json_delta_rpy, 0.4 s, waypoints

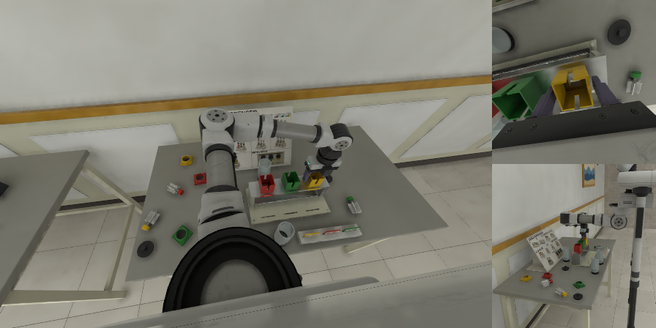R 570 -342 141, 0 0 -100, 0 -100 0, 66. Base. Head -8 52. Camera 244 -11 708, 61 -9 -79, -15 -99 0

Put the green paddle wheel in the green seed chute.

{"arm": {"position": {"x": -2.3, "y": -5.7, "z": 65.1}, "grip": 0.42}}
